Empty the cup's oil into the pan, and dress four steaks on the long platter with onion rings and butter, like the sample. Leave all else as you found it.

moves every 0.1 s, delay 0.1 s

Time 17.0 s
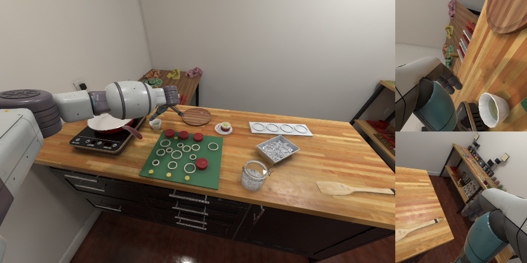C541 R660558286500600500584500554119t521486652i530630654m506630655e663551169 L436632437432573508489501401092t521498654i530386655m506386654e387562332 E512541

Le499496500
hold
hold
hold
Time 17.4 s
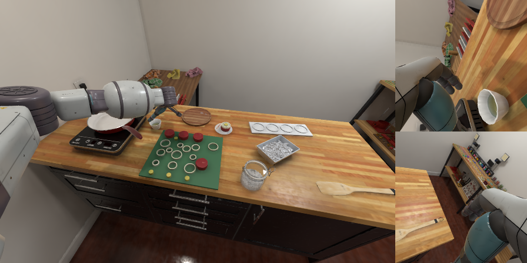C541 R660559286500600500584500554119t521486652i530630654m506630655e663551169 L434633436432573507491500400092t521498654i530386655m506386654e386560332 E512541

L500500500
hold
L500507500
L500515500
L500523499
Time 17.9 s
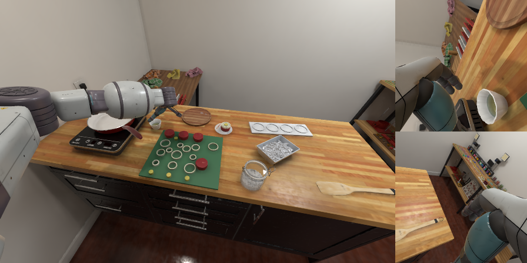C541 R660559286500600500584500554119t521486652i530630654m506630655e663551169 L434634436432573507491500400092t521498654i530386655m506386654e386560332 E512541

L500524500500499501500
L500524500
L500524500500500500500e506509502
L499522500e504507501
